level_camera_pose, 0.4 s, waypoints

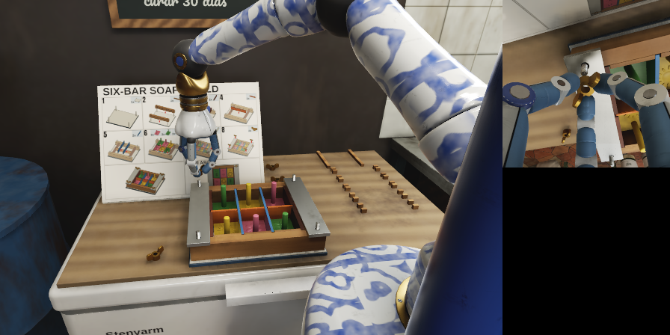R -122 364 693, 0 100 0, 80 0 -60, 13, tips 0 -15 147, 12 8 147, -12 6 146. Base. Camera 1336, 0 46 89, 100 -1 0
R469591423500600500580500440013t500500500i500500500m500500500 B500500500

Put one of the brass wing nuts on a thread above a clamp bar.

R469593423499600500579501439000t500505498i498496498m502496499 B500501500
